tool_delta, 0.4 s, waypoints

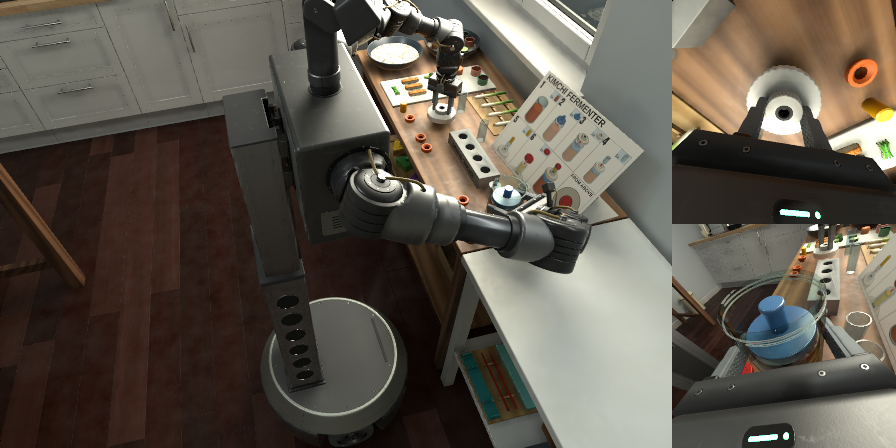R 429 1001 968, -52 31 79, 83 0 55, 94. L 332 1043 1487, 1 100 0, -81 0 59, 46. Base. Camera 1099, -4 74 67, 100 5 0

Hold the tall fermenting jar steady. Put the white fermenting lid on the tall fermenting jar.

R500500499500500501486 L530466419499501458484 B500500500
